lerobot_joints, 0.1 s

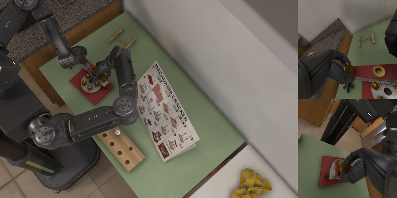R joints 96 29 -109 90 134 -77 -100, 431 -64 169, 0 1 -100, -86 51 1, 31, tips 13 17 104, 20 61 105, 6 61 105, -8 34 55, -18 33 50. L joints 118 12 -128 126 75 -81 151, 418 79 168, 1 0 -100, -77 -64 0, 32, tips 13 -17 104, 20 -62 106, 5 -61 105, -8 -34 55, -18 -33 50. Torso joints 740. Base. Camera 155 -612 1550, 25 21 -94, 74 -67 4
{"right_j1.pos": 96.2, "right_j2.pos": 28.5, "right_j3.pos": -108.7, "right_j4.pos": 90.1, "right_j5.pos": 134.0, "right_j6.pos": -77.2, "right_j7.pos": -99.6, "right_grip.pos": 39, "right_thumb_x.pos": 12.7, "right_thumb_y.pos": 17.3, "right_thumb_z.pos": 104.1, "right_index_x.pos": 20.0, "right_index_y.pos": 61.5, "right_index_z.pos": 105.3, "right_middle_x.pos": 5.6, "right_middle_y.pos": 61.4, "right_middle_z.pos": 105.4, "right_ring_x.pos": -8.4, "right_ring_y.pos": 33.6, "right_ring_z.pos": 55.2, "right_little_x.pos": -18.3, "right_little_y.pos": 33.2, "right_little_z.pos": 49.9, "left_j1.pos": 118.5, "left_j2.pos": 12.2, "left_j3.pos": -127.9, "left_j4.pos": 125.9, "left_j5.pos": 75.2, "left_j6.pos": -81.1, "left_j7.pos": 151.2, "left_grip.pos": 39, "left_thumb_x.pos": 12.8, "left_thumb_y.pos": -17.2, "left_thumb_z.pos": 104.4, "left_index_x.pos": 20.1, "left_index_y.pos": -61.7, "left_index_z.pos": 105.6, "left_middle_x.pos": 4.9, "left_middle_y.pos": -61.4, "left_middle_z.pos": 105.1, "left_ring_x.pos": -8.0, "left_ring_y.pos": -33.6, "left_ring_z.pos": 55.5, "left_little_x.pos": -17.7, "left_little_y.pos": -32.8, "left_little_z.pos": 50.1, "t1.pos": 740.5, "forward.pos": 0.0, "left.pos": 0.0, "turn_left.pos": 0.0}

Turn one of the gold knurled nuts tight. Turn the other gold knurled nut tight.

{"right_j1.pos": 96.3, "right_j2.pos": 28.5, "right_j3.pos": -108.7, "right_j4.pos": 90.2, "right_j5.pos": 133.9, "right_j6.pos": -77.2, "right_j7.pos": -99.4, "right_grip.pos": 36, "right_thumb_x.pos": 12.8, "right_thumb_y.pos": 19.4, "right_thumb_z.pos": 104.0, "right_index_x.pos": 20.0, "right_index_y.pos": 58.9, "right_index_z.pos": 105.3, "right_middle_x.pos": 5.6, "right_middle_y.pos": 58.8, "right_middle_z.pos": 105.4, "right_ring_x.pos": -8.4, "right_ring_y.pos": 34.4, "right_ring_z.pos": 54.4, "right_little_x.pos": -18.2, "right_little_y.pos": 33.2, "right_little_z.pos": 50.2, "left_j1.pos": 118.5, "left_j2.pos": 12.2, "left_j3.pos": -127.9, "left_j4.pos": 125.9, "left_j5.pos": 75.1, "left_j6.pos": -81.0, "left_j7.pos": 150.9, "left_grip.pos": 36, "left_thumb_x.pos": 12.9, "left_thumb_y.pos": -19.6, "left_thumb_z.pos": 104.4, "left_index_x.pos": 20.1, "left_index_y.pos": -58.7, "left_index_z.pos": 105.6, "left_middle_x.pos": 4.9, "left_middle_y.pos": -58.9, "left_middle_z.pos": 105.1, "left_ring_x.pos": -8.0, "left_ring_y.pos": -33.7, "left_ring_z.pos": 54.9, "left_little_x.pos": -17.6, "left_little_y.pos": -32.9, "left_little_z.pos": 50.2, "t1.pos": 740.5, "forward.pos": 0.1, "left.pos": -0.1, "turn_left.pos": 0.0}
